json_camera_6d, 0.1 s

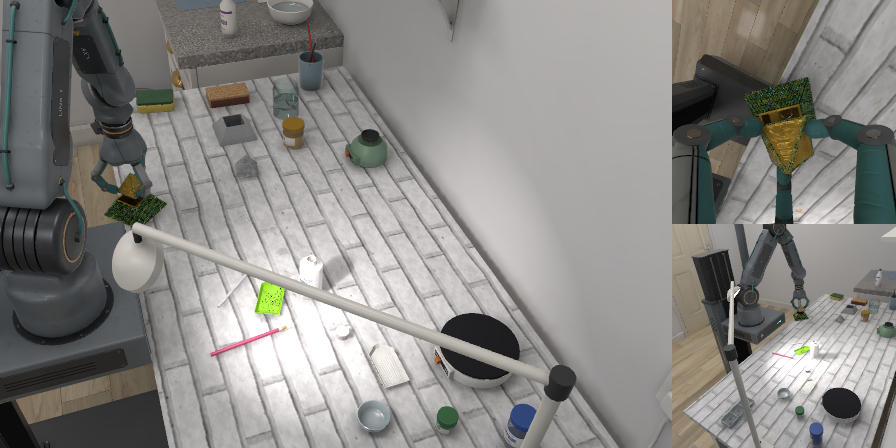R -443 -78 1438, -3 73 68, 95 -19 25, 51, tips 0 -34 137, 29 17 136, -29 17 135. Camera 1003, 4 -73 -68
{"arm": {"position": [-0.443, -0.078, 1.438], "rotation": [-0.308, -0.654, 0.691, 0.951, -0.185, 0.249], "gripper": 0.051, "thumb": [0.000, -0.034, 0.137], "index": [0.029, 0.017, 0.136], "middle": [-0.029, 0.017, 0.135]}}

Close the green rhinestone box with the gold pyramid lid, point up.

{"arm": {"position": [-0.445, -0.076, 1.440], "rotation": [-0.316, -0.653, 0.689, 0.948, -0.187, 0.257], "gripper": 0.037, "thumb": [0.000, -0.031, 0.136], "index": [0.023, 0.014, 0.134], "middle": [-0.024, 0.014, 0.133]}}
